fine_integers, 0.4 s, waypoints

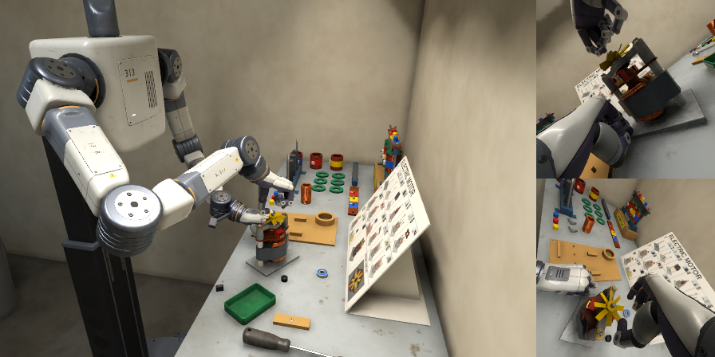R 476 9 171, 4 -3 -100, 68 74 1, 23, tips 16 20 107, 17 73 108, 6 43 74, -10 40 66, -21 39 59. L 462 92 19, 62 -11 -78, -77 13 -63, 0, tips 21 -44 81, 19 -47 124, 6 -44 75, -10 -40 66, -22 -39 59. Base. Camera 668 -846 644, -22 89 -39, 97 24 -1
47632,917,17105,11254,28838,-170,2283,1605,2013,10710,1654,7267,10756,596,4326,7371,-997,4021,6552,-2129,3915,5868,46185,9228,1906,-16877,19975,-7125,0,2106,-4364,8069,1880,-4663,12406,606,-4379,7461,-1026,-4046,6598,-2235,-3855,5940,0,0,0

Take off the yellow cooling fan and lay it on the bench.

46847,2363,16533,11220,28834,-303,1857,1617,2326,10555,1673,7073,10696,554,4320,7415,-995,4013,6528,-2119,3877,6028,46142,9325,794,-16924,20105,-6920,0,2138,-4413,8068,1933,-3562,11892,605,-4361,7494,-1027,-4047,6589,-2205,-3887,5951,0,-2,1
